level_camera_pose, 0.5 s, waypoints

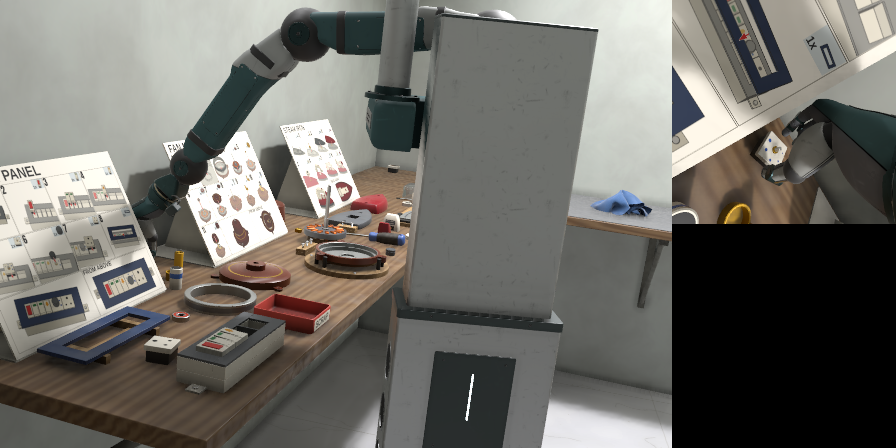R -385 462 1568, 1 99 16, -100 0 7, 37, tips 15 11 124, 15 82 125, 6 44 74. Base. Camera 504, 2 22 98, 100 -10 0
R404615642501599516400500507037t500500500i500500500m500500500 B500500500

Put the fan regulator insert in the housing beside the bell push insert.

R404618642501599516400500506032t500505500i500495500
